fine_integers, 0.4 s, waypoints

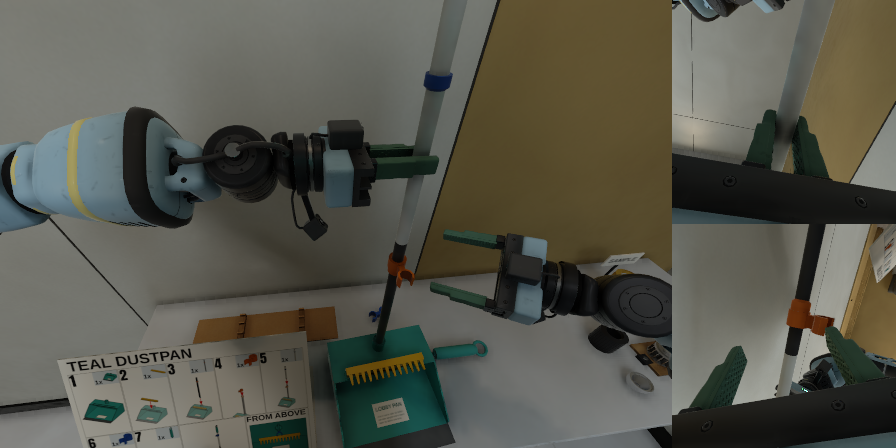R 390 -170 419, 46 87 -17, -84 37 -40, 80. L 407 -103 584, 12 -99 -1, 99 12 0, 18. Base. Head 0 41. Camera 112 0 740, 75 0 -66, 0 -100 0
39009,-16977,41901,-11989,12914,4918,8038,40678,-10281,58406,11324,12742,-11161,1756,0,0,0,15,7201

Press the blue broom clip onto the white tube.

43277,-15137,37108,-15174,11021,1640,8038,40664,-10285,58482,11298,12740,-11190,1210,0,-1,-1,15,7204
